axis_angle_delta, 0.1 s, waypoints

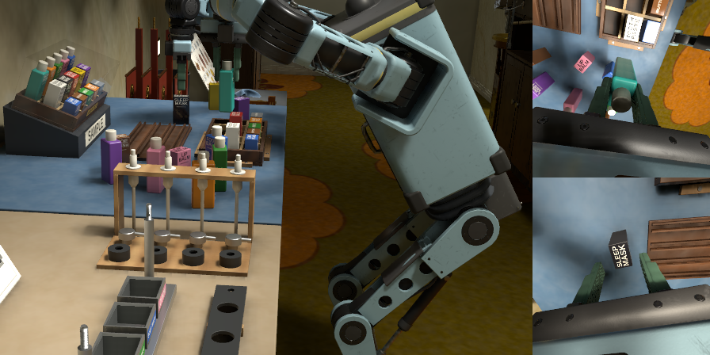R 581 -217 113, 1 -1 -100, -15 99 -1, 52. L 426 178 215, -1 1 -100, -100 4 1, 30. Base. Camera 298 1829 525, 2 -95 -31, -100 -3 4

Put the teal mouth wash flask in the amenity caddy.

right position: -0.1 0.0 -0.1
left position: 3.2 -6.6 -4.5; rotation: -0.21 -0.19 -0.96 1.3; gripper: 2.3
base: 0.0 0.0 0.0
